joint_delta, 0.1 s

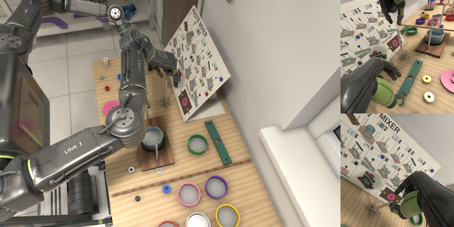R joints 92 -13 -89 68 53 -84 82, 525 177 194, 4 0 -100, 100 1 4, 11, tips 15 28 124, 15 65 125, 6 43 74, -10 40 66, -22 39 60. L joints 61 80 -74 96 125 -54 -30, 417 333 104, -24 -35 -91, -80 60 -1, 37, tips 15 -21 124, 24 -73 125, 6 -73 125, -10 -40 66, -21 -40 59. Torso joints 389. Base. Camera 366 -435 916, 15 51 -85, 97 -26 2

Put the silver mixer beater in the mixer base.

R500501500503499500501499t500500500i500501500m500500500r500500499l500500499 L507455514401488485485501t500500500i500500500m500500501l500500500 B500500500
